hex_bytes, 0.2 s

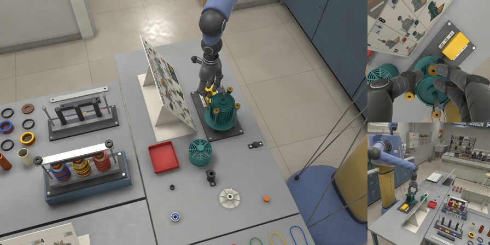R 104 1139 930, 2 100 2, 61 -2 79, 20, tips 0 -22 176, 15 21 178, -15 20 178. Base. Camera 1357, 0 83 56, 100 0 0

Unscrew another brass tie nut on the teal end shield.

7D77798098197F8C7BDE0800800800800800800800800800800800800
